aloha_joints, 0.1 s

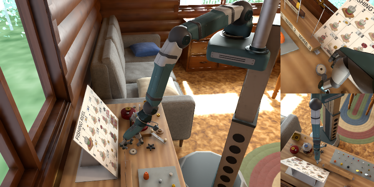R joints -58 95 69 -20 10, 359 509 24, -8 6 -99, 64 76 -1, 31, tips 15 16 107, 16 79 108, 6 44 74. Torso joints 939. Base. Camera -72 1126 839, 44 -72 -54, -86 -51 -1
[-1.004, 1.650, 1.197, -0.352, 0.167, 0.32, 0.015, 0.016, 0.107, 0.016, 0.079, 0.108, 0.006, 0.044, 0.074, 0.939, 0.000, 0.000, 0.000]

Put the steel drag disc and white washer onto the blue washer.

[-1.009, 1.720, 1.105, -0.329, 0.164, 0.32, 0.016, 0.015, 0.108, 0.016, 0.079, 0.107, 0.006, 0.044, 0.074, 0.939, 0.000, 0.000, 0.000]
